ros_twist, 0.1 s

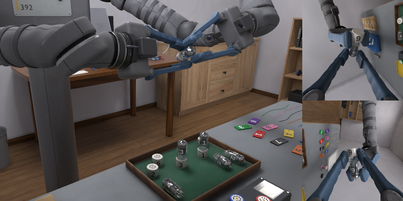R 592 241 248, -24 96 -15, -35 6 93, 24. L 634 244 268, 25 -94 -23, 42 32 -85, 20. Camera 1081 -72 346, -85 41 -34, 43 90 1

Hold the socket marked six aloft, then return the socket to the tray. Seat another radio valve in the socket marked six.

right_twist: {linear: {x: 0.000, y: 0.000, z: 0.000}, angular: {x: 0.00, y: 0.00, z: 0.00}}
right_gripper: {position: 0.000}
left_twist: {linear: {x: -0.006, y: 0.001, z: -0.008}, angular: {x: 0.00, y: 0.00, z: 0.00}}
left_gripper: {position: 0.000}
